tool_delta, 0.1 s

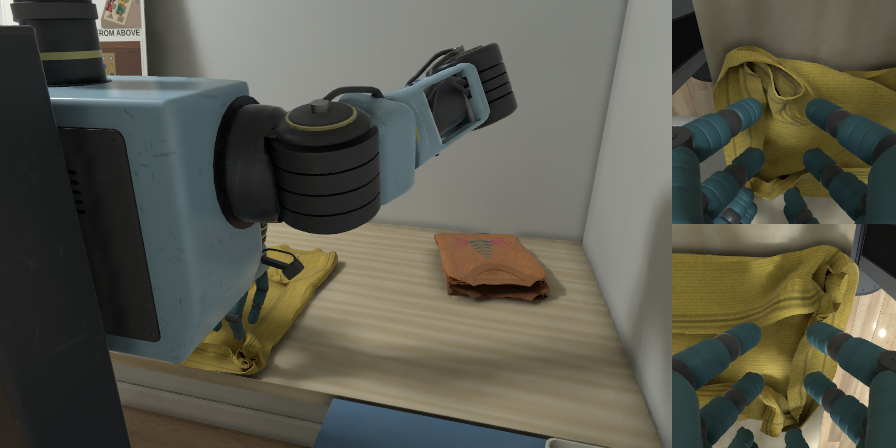R -159 407 625, -19 98 1, -30 -5 -95, 27, tips 19 -21 131, 19 22 131, -19 21 131, -19 -21 131. L -250 400 668, 15 98 -10, 30 5 95, 25, tips 19 21 131, 19 -21 131, -19 -21 131, -19 21 131. Base. Camera 465, -1 38 93, 100 2 0

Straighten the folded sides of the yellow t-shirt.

R503499517501498500501t500499500i500500500m500501500r500500500 L503500513499498500501t500500500i500500500m500500500r500500500 B500500500
